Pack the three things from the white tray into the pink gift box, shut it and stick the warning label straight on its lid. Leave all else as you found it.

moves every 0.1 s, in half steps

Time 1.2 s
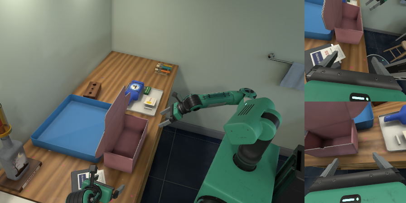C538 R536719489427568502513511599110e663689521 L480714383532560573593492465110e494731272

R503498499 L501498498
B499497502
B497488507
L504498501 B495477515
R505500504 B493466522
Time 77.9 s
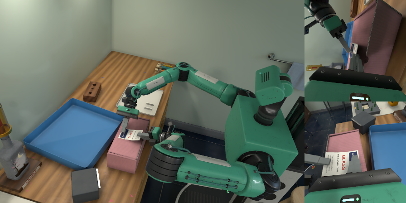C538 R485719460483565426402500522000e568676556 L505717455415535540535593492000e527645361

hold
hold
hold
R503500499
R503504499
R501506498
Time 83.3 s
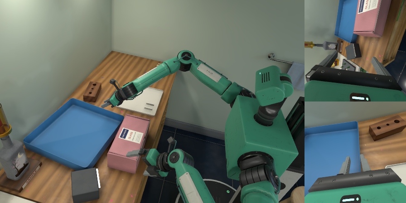C538 R451723518431570520527500596032e567653549 L505693392432564536564576486110e573654286

R483508530500522500500 L503494492
hold
R501500503
L502498501
hold
hold
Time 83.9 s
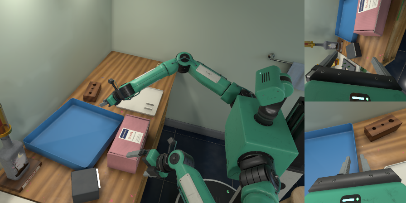C538 R449724522433570526537500593032e564655547 L505693391432564536564576486110e575654285

R501514503500500500494
R499532504
R499542504
R501540503
R502534501e491518490
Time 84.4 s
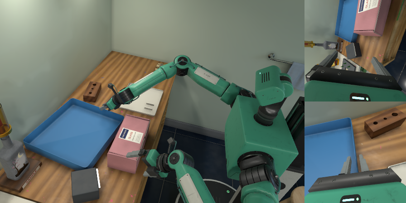C538 R448733523433570526537500593026e563659546 L505693391432564536564576486110e575654285

R502528501
R502514501
hold
hold
hold
R502498501500500500474
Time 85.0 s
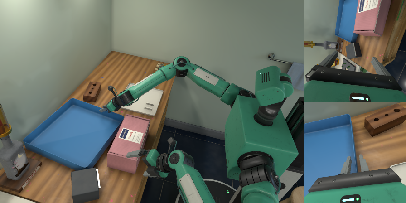C538 R448736523433570526537500593026e562661546 L505693391432564536564576486110e575655285

hold
hold
hold
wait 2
R503498503
R501498515500496500500
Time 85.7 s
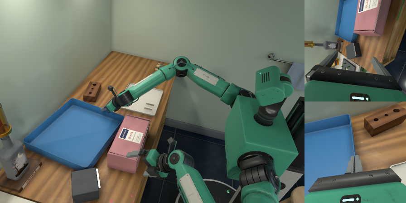C538 R448736523433570527537500593003e562661545 L505693391432564536564576486110e575655285

R497496528500492500500
R495496539500492500500
R495496540500492500500
R495496540500492500500
R495496539500494500500
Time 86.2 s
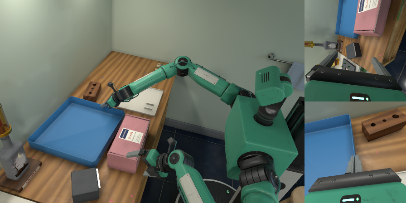C538 R446736532431570521529499596003e565663551 L505693391432564536564576486110e575655285

R496496537500494500500
R496496530499494502500
R498496518
hold
hold
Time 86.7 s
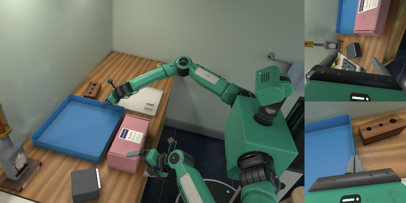C538 R445736539431570518525500597003e567664553 L505693391432564536564576486110e575655285

hold
hold
hold
R504494501500500500500
hold
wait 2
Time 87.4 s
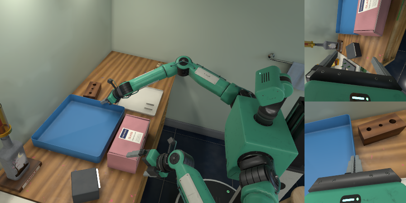C538 R445736539431570518525499597003e567664553 L505693391432564536564576486110e575655285

R502498501500500500529
hold
hold
hold
R504488501e496492494
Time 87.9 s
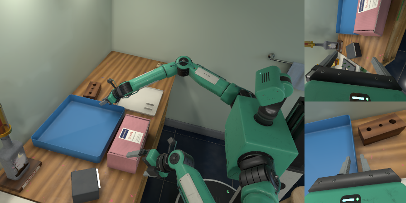C538 R445736539431570518525499597032e567664553 L505693391432564536564576486110e575655285

R504472501
R506452494
R515438486
R531434466499500502500
R552448440
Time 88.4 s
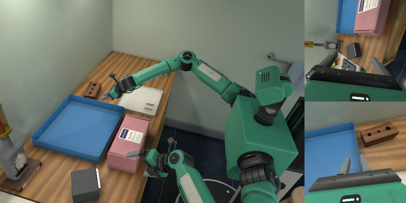C538 R450722533430569518525500597032e570655555 L505693391432564536564576486110e575654285

R566462423500498500500e518456504
R571466416e516458501
R572468413499498502500e510466497
R568472411e505470491
R562478411e496474482
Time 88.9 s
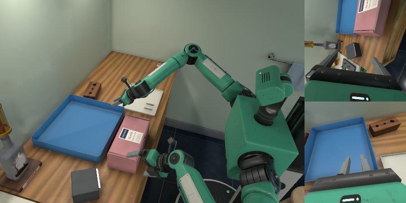C538 R468713510429568517523500597032e575644556 L505693391432564536564576486110e575654285

R554484409502498501500e486478472
R547490406e477484463
R540494408e473488457
R534498408e468492451
R527504408500498500500e464498445
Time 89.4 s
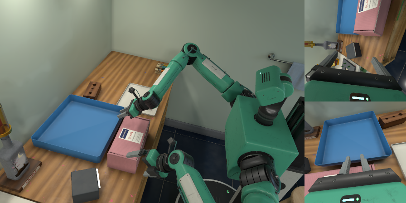C538 R479711484428568517522499597032e569639546 L505693391432564536564576486110e574654285

R523506408e463498441
R522506410e464498437
R518510422499500502500e469504443
R514520441e473514455
R508526465e479518469
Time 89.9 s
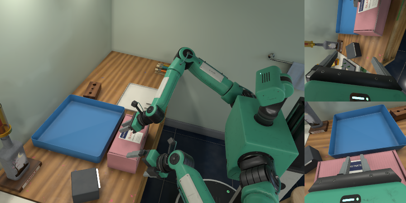C538 R483715463428567517522500598032e561640531 L505693391432564536564576486110e574654285

R503526484e485518482
R501520496e492514493
R503516499
R502510501
hold
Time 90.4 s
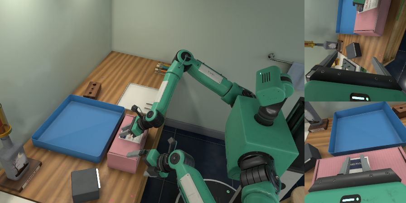C538 R483719461427566517522499598032e558643528 L505692391432564536564576486110e574654285

hold
hold
hold
R503488503499498497540
R506468506499498497540
R517444525500494500540
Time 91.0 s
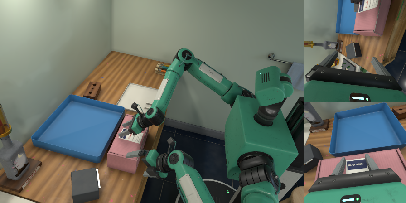C538 R483715462428567515520500598072e560641529 L504693391432564536564576486110e574654285

R535434546499490502540e547458560
R553440569499486502530e566462586
R563452583499482502500e581476604
R564460590499480502500e595488613
R564460590502478501500e604496605
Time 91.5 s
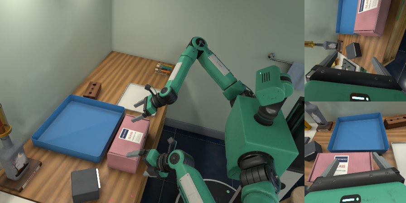C538 R497702480425566505506500600110e580633554 L505693391432564536564576486110e574654285

R567458588502478501500e613504602
R567458588499480502500e623514597
R564462585499482502500e623520584
R556466576502484501500e614528569
R542472557502486501500e588526547
